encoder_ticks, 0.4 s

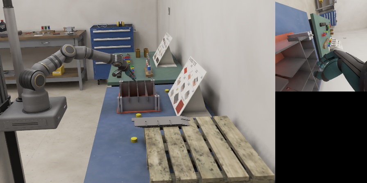R joints -58 65 -42 58 -90 -32 68, 584 440 908, 58 3 -82, 5 100 7, 18, tips 12 24 104, 20 55 105, 6 55 105. Torso joints 532. Base. Camera 544 -1421 1444, 3 95 -32, 100 -4 -3
1383,2782,1569,2711,1030,1685,2821,18,12,24,104,20,55,105,6,55,105,532,0,0,2048

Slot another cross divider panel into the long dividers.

1366,2729,1495,2671,924,1608,2966,18,12,24,104,20,54,105,6,54,105,532,0,0,2048
